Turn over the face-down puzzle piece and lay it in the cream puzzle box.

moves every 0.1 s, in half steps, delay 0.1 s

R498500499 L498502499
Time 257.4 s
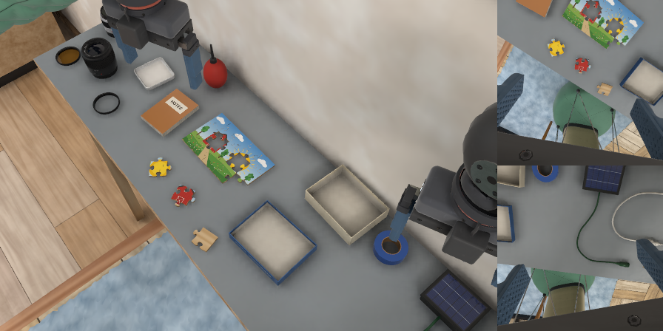C557 R550637305500600500587500451110e614638212 L460635381500600500587500451110e347635389

B500505500
B500518500
B500530499
L485502504 B500534499
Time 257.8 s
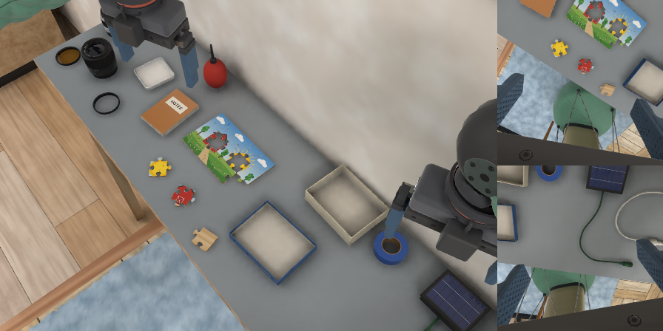C557 R545637308499600500587501451110e608638216 L455635384499600500587501451110e340635392

B500527500
B500514501
hold
hold
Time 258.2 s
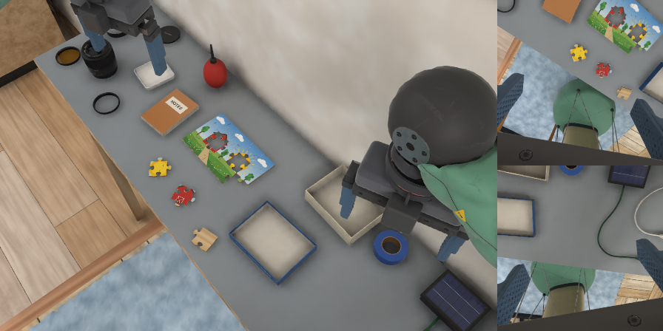C557 R537637312500600500587500451110e602639218 L447635389500600500587500451110e335635396

hold
hold
hold
hold
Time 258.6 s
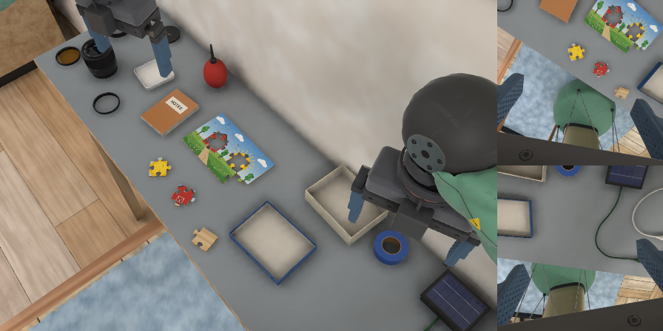C557 R538637312500600500587500451110e602638219 L447635388500600500587500451110e334635396

R499502497
hold
hold
L499504494500500500495
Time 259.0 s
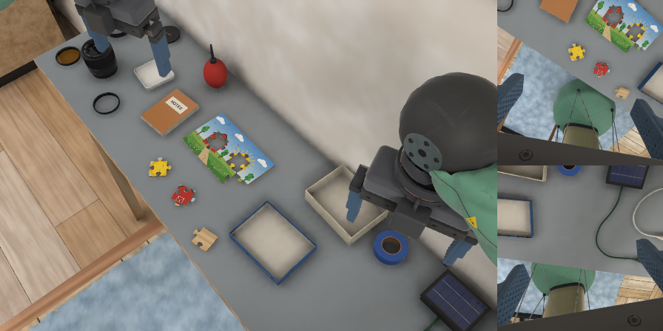C557 R538637312500600500587500451110e602638219 L448635388500600500587500451110e334635396

L506516477e499478497
L516532455500502500488e497456493
L524544436500504500500e499440490
L530554426500504500492e507438490
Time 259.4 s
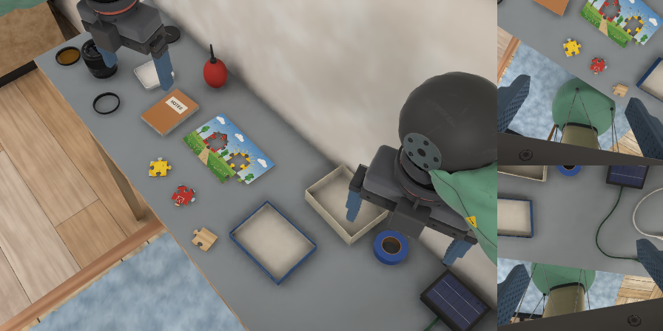C557 R538637312500600500587500451110e602638219 L451641380499600500586501450098e333627394

L531562422501504498500e521466497
L531566422499506497490e536502507
L530572426498506499500e544518513
L528576430498506499489
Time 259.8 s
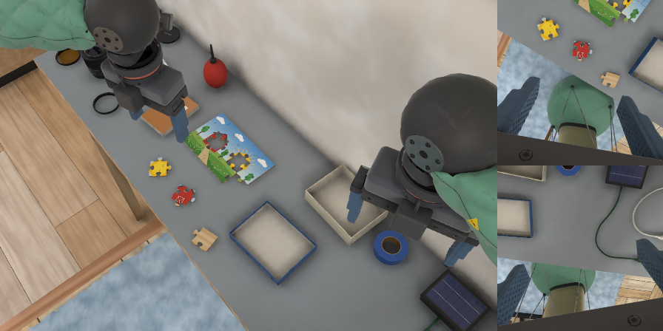C557 R538637312500600500587500451110e602638219 L459657362499600500584501446071e339624395

L527580431498506499500
L524582436500506500494
L520588446500506500500
L517592453498506499500e537540510
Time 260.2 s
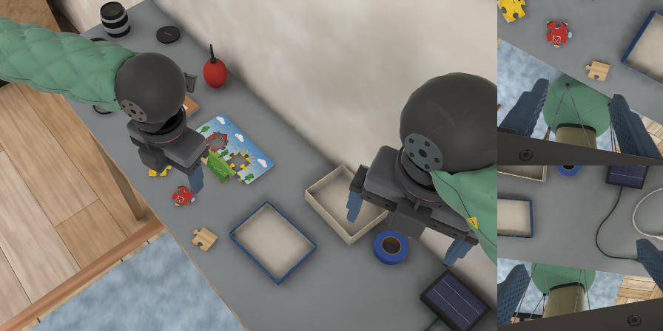C557 R538637312500600500587500451110e602638219 L464672350499600500582501443063e348631398

L512590465499506497500e529540507
L506580477501506498500e520538506
L502566487
L499546494500502500500
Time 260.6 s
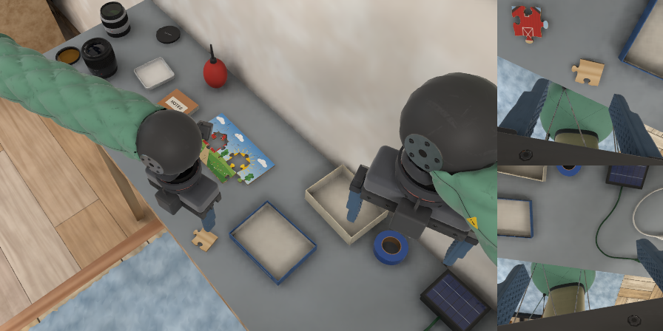C557 R538637312500600500587500451110e602638219 L466689345500600500580500440063e353639399

L498526499
L498510499
hold
hold
hold
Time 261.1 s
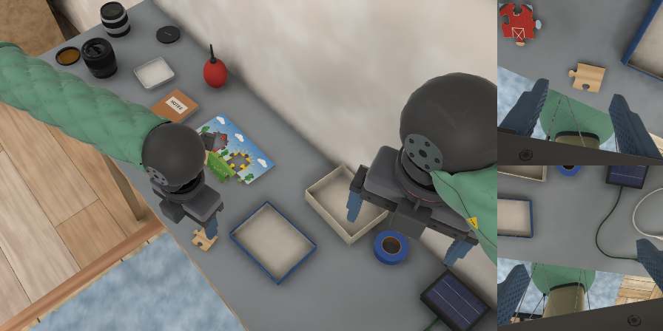C557 R538637312500600500587500451110e602638219 L466692345500600500579500439063e353641399

hold
L496500499
L494502501
hold
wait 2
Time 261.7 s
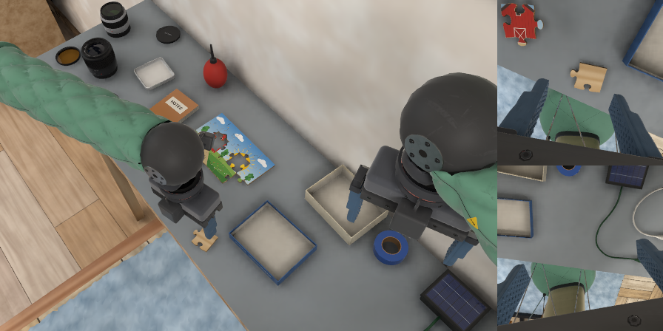C557 R538637312500600500587500451110e602638219 L466692345500600500579500439063e353641399

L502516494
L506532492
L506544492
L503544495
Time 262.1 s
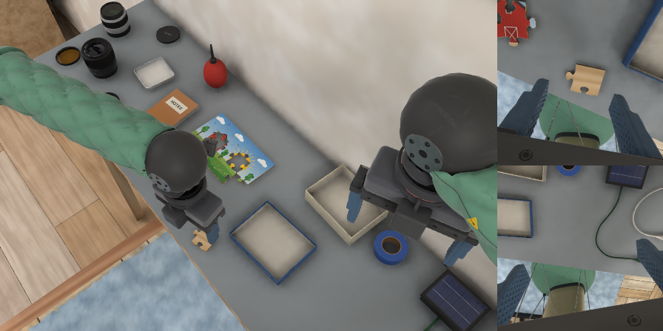C557 R538637312500600500587500451110e602638219 L467698344500600500579501439063e355644400

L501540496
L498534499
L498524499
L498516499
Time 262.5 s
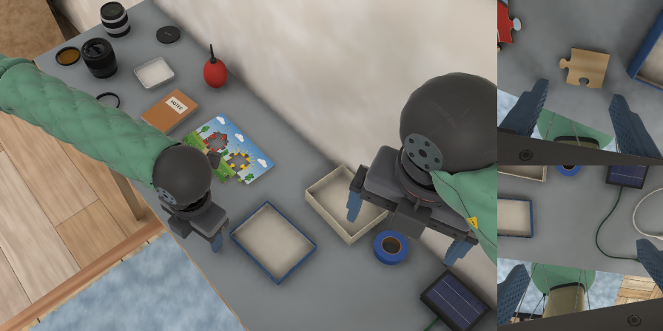C557 R538637312500600500587500451110e602638219 L467705344500600500579500439063e355648400

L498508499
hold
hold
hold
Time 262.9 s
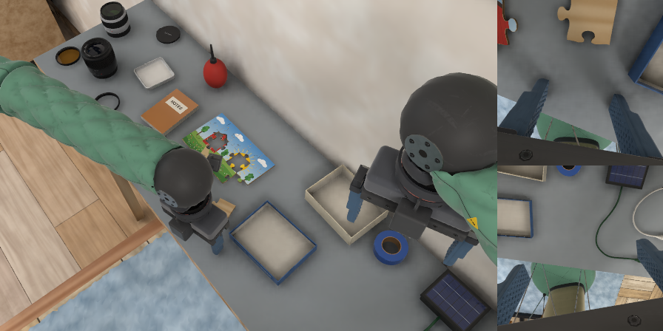C557 R538637312500600500587500451110e602638219 L467706343500600500579500439063e355649400

L499472502e500480500
L502446508498498499496e499462497
L514440529498494499500
L526456551500488500500
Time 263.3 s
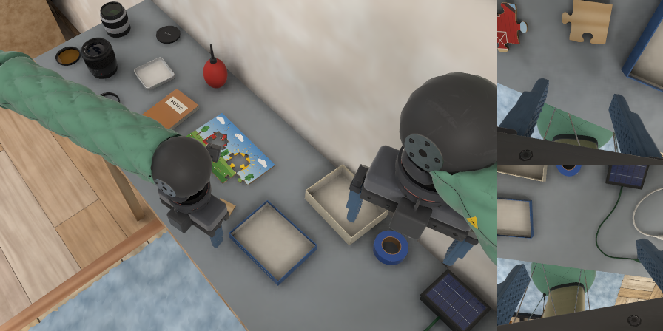C557 R538637311500600500587500451110e602639219 L470696348500600499581500442059e355643400

L531488564500484500500
L530520563500486500500
L518544541501492498500
L509552518
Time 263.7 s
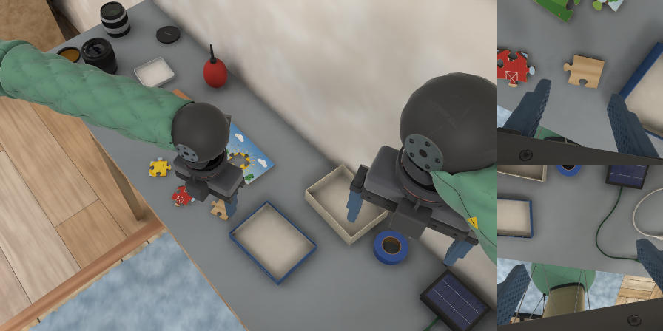C557 R538637312500600500587500451110e602639219 L475700359500600499586500449059e356645400

L501546503
L498530499
L497516498e502500501
L497506498500500500500
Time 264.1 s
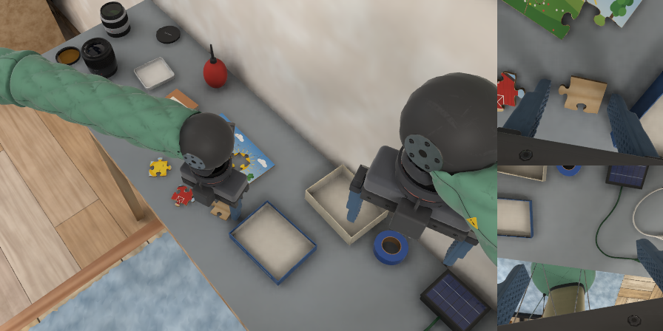C557 R538637312500600500587500451110e602638219 L475706359500600500586500449059e356649400

hold
hold
L500500500500500500481
hold
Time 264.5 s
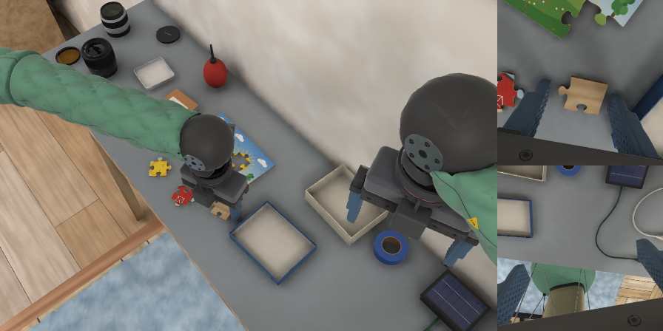C557 R538637312500600500587500451110e602638218 L476706359500600500586500449051e356648400

hold
hold
hold
hold
R491496503500506507496e499488502 L498480499499502494505
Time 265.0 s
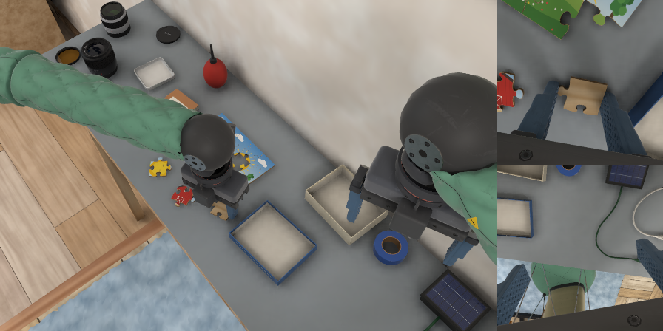C557 R538637312500600500587500451110e602638218 L475706359500600500586500449044e356648400

R482492509500512517500e498474492 L501456498496504488500
R477488513503516524500e498474489 L504444498491506477500
R473486515503518528496e499478487 L505444496490508469500
R471486519502518530500e499490497 L508444496487510465500
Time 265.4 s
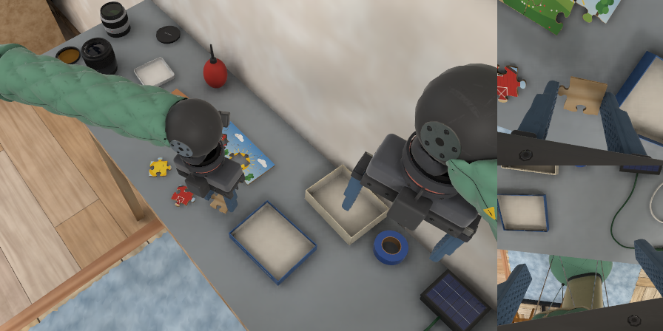C557 R534635314484599502580514442102e602632215 L477695358515599494582484446043e348647399

R471486521502520530496e501502503 L509442497487510465500
R471486521503520531500e501512506 L509440497489510463500
R469484520503520531496 L511440495489510463500
R468484522503522531500 L511438495487510462500
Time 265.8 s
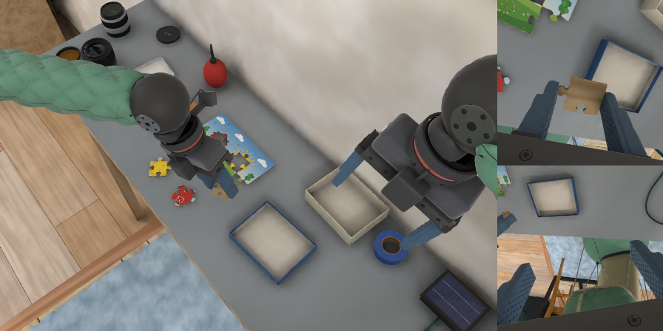C557 R528632319462592507565532431094e602634214 L479682358539590484570459442043e337651398

R468484522503520531496 L509440494486510464500
R468484522503520531500 L510438492487510465500
R467484524503520531496 L512436493489510463500
R466484525500520532500 L512436493487510462500e474526492
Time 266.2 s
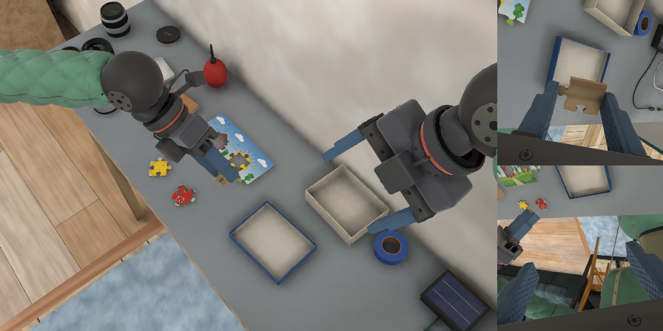C557 R522628324444581516545546423086e603637213 L482668356560575472552437442043e329656396

R468484526500520532496 L511438495487510462500
R468482526503522531500 L511434495487512462500
R466482525503522531496e501510498 L512436493487512462500
R466482525503520531500 L512436493487510465500
